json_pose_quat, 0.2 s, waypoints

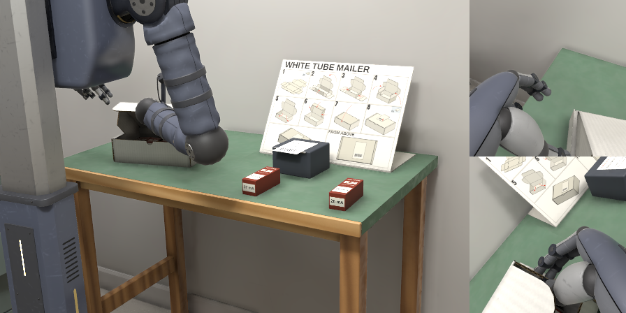R 486 -40 916, 79 46 -40, 42 -89 -18, 0, tips 15 38 124, 25 50 124, 6 53 124, -10 43 55, -22 42 51. L 483 258 980, 33 -51 -79, -81 -58 4, 80, tips 15 1 125, 24 -94 125, 7 -95 125, -10 -40 66, -21 -39 59. Base. Camera -1079 -984 1355, 85 44 -28, 45 -89 -4
{"right": {"position": [0.486, -0.040, 0.916], "rotation": [0.193, -0.826, -0.137, -0.512], "gripper": 0.000, "thumb": [0.015, 0.038, 0.124], "index": [0.025, 0.050, 0.124], "middle": [0.006, 0.053, 0.124], "ring": [-0.010, 0.043, 0.055], "little": [-0.022, 0.042, 0.051]}, "left": {"position": [0.483, 0.258, 0.980], "rotation": [0.163, 0.844, -0.427, 0.279], "gripper": 0.080, "thumb": [0.015, 0.001, 0.125], "index": [0.024, -0.094, 0.125], "middle": [0.007, -0.095, 0.125], "ring": [-0.010, -0.040, 0.066], "little": [-0.021, -0.039, 0.059]}, "base": [0.000, 0.000, 0.000]}

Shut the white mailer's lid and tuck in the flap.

{"right": {"position": [0.487, -0.038, 0.910], "rotation": [0.196, -0.831, -0.143, -0.500], "thumb": [0.024, 0.067, 0.110], "index": [0.020, 0.038, 0.119], "middle": [0.005, 0.045, 0.120], "ring": [-0.010, 0.042, 0.056], "little": [-0.022, 0.042, 0.050]}, "left": {"position": [0.510, 0.251, 0.988], "rotation": [0.170, 0.810, -0.529, 0.190], "thumb": [0.015, 0.000, 0.125]}}
